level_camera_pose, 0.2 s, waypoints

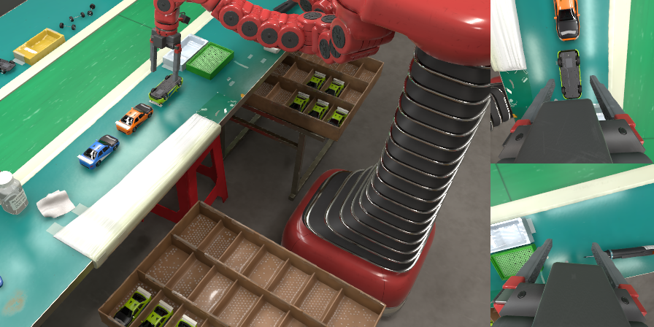R -16 1071 1696, -10 98 15, 76 -2 65, 80. L -215 1111 1352, -10 98 -17, -85 0 52, 71. Camera 1945, 2 75 66, 100 -3 0
R496768674490598515576498565080 L446778588490598483415500552071

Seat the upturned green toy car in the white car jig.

L447788587490598483415500552071
